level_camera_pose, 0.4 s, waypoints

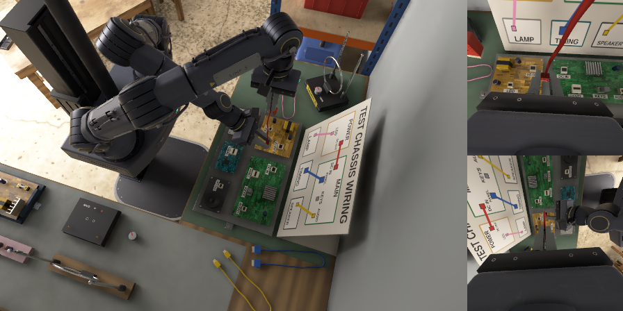R 83 694 493, -1 100 -7, -95 1 32, 2. L 85 930 507, 69 70 -19, -32 6 -94, 17. Base. Camera 1029, -2 90 44, 100 3 0
R521673373499600493405501532002 L521733377569570481468506406017 B500500500

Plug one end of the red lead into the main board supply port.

R525680362499600493405501532000 L525737364570568477468502405000
